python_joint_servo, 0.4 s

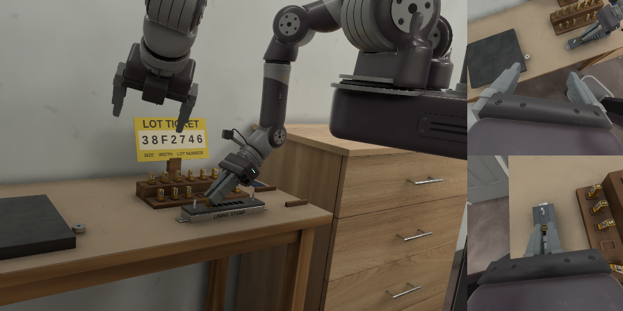R joints -6 63 35 83 122 47 -2, 448 -4 831, 30 66 -69, 91 -41 0, 12. L joints 44 17 32 116 81 43 7, 393 298 1056, 53 -43 -73, -76 -63 -19, 94. Torso joints 819. Base. Camera -80 825 1147, 49 -85 -21, -85 -52 10
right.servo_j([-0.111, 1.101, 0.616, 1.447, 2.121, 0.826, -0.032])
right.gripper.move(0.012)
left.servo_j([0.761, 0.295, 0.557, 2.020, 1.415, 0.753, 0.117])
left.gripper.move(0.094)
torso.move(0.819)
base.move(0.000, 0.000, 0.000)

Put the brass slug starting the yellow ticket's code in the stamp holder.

right.servo_j([-0.113, 1.102, 0.617, 1.446, 2.124, 0.826, -0.033])
right.gripper.move(0.022)
